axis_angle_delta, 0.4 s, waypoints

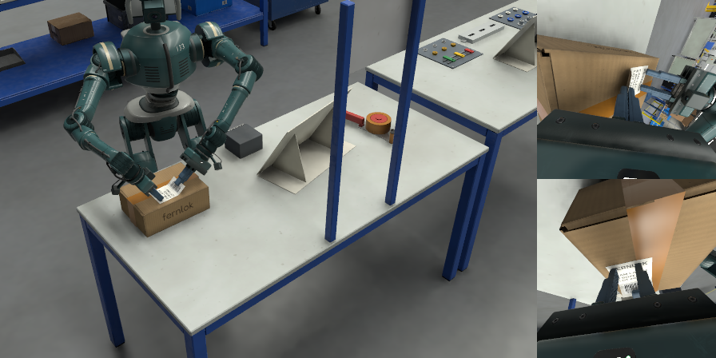R 572 -217 123, -9 50 -86, -98 -19 -1, 30. L 549 -127 129, 15 -78 -61, 12 -60 79, 0. Base. Camera 2263 -611 1468, -72 35 -60, 44 90 -1

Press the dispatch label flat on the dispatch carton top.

right position: 0.0 0.0 -0.8; rotation: -0.81 0.56 -0.18 0.3
left position: 0.1 0.2 -0.1; rotation: -0.43 0.89 -0.16 0.1; gripper: 1.5
base: 0.0 0.0 0.0
